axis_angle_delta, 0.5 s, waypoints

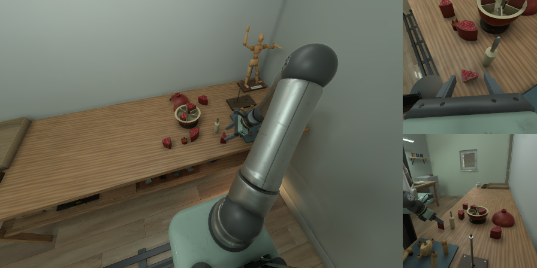R 439 -178 73, 28 54 -79, 89 -46 0, 66. Camera 3 126 736, 57 -20 -79, -33 -94 0

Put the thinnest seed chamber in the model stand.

position: 0.3 0.5 -2.5
